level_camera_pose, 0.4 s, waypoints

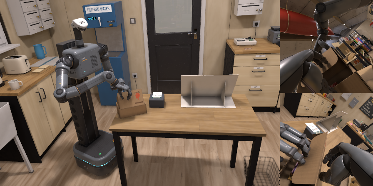R -175 761 1484, 0 100 -1, 100 0 6, 24, tips 17 26 123, 25 67 124, 6 67 125, -14 67 121. L -197 806 1585, 21 61 -77, -16 79 58, 77, tips 17 0 124, 28 -93 125, 6 -94 125, -17 -94 121. Base. Camera 1725, -4 44 90, 100 8 0
R456690621500600499600500506024t500500500i500500500m500500500r500500500 L451702646521561423484579558077t500500500i500500500m500500500r500500500 B500500500

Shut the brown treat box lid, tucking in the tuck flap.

R456690621500600499600500505025t501500501 L451703645523550417486587548076t500501500m500502500r500501500
